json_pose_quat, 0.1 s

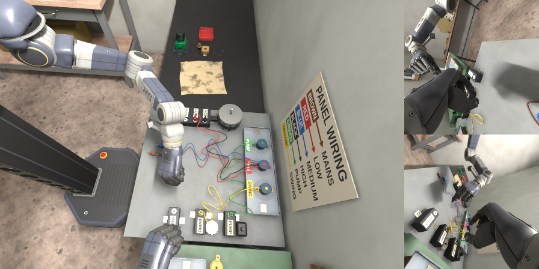R 528 -264 174, 53 32 -78, -13 94 30, 10, tips 15 29 124, 15 65 126, 6 43 74, -10 40 66, -21 39 59. L 509 -87 87, 40 -24 -88, 41 91 -6, 10, tips 15 -29 124, 15 -65 126, 6 -43 73, -10 -40 63, -21 -39 59. Base. Camera 577 -251 752, 0 46 -89, 100 5 3
{"right": {"position": [0.528, -0.264, 0.174], "rotation": [0.286, -0.017, 0.943, 0.166], "gripper": 0.010, "thumb": [0.015, 0.029, 0.124], "index": [0.015, 0.065, 0.126], "middle": [0.006, 0.043, 0.074], "ring": [-0.010, 0.040, 0.066], "little": [-0.021, 0.039, 0.059]}, "left": {"position": [0.509, -0.087, 0.087], "rotation": [0.229, 0.195, 0.950, -0.079], "gripper": 0.010, "thumb": [0.015, -0.029, 0.124], "index": [0.015, -0.065, 0.126], "middle": [0.006, -0.043, 0.073], "ring": [-0.010, -0.040, 0.063], "little": [-0.021, -0.039, 0.059]}, "base": [0.000, 0.000, 0.000]}

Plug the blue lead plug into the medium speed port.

{"right": {"gripper": 0.011, "ring": [-0.010, 0.040, 0.065]}, "left": {"position": [0.485, -0.047, 0.085], "rotation": [0.104, 0.168, 0.979, -0.059], "index": [0.014, -0.065, 0.126], "middle": [0.006, -0.044, 0.074], "ring": [-0.010, -0.040, 0.065], "little": [-0.021, -0.039, 0.060]}}
